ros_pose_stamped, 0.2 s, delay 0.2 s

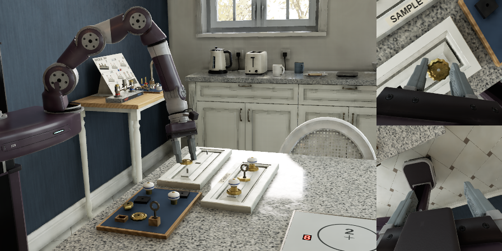R 288 -318 286, 0 0 -100, 0 -100 0, 94. L 415 379 74, 28 -19 -94, -57 -82 0, 43. Base. Camera 1188 -901 551, -50 84 -24, 86 50 -3
right_pose: {position: {x: 0.2884, y: -0.3182, z: 0.2856}, orientation: {x: 1.000, y: 0.000, z: -0.001, w: 0.000}}
right_gripper: {position: 0.0940}
left_pose: {position: {x: 0.4151, y: 0.3786, z: 0.0736}, orientation: {x: 0.940, y: -0.292, z: 0.167, w: 0.052}}
left_gripper: {position: 0.0431}
base: {forward: 0.0000, left: 0.0000, turn_left: 0.000}

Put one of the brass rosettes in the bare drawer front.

right_pose: {position: {x: 0.2884, y: -0.3184, z: 0.2856}, orientation: {x: 1.000, y: 0.000, z: -0.001, w: 0.000}}
left_pose: {position: {x: 0.4188, y: 0.3795, z: 0.0560}, orientation: {x: 0.940, y: -0.293, z: 0.168, w: 0.052}}
left_gripper: {position: 0.0372}
base: {forward: 0.0002, left: 0.0001, turn_left: -0.001}
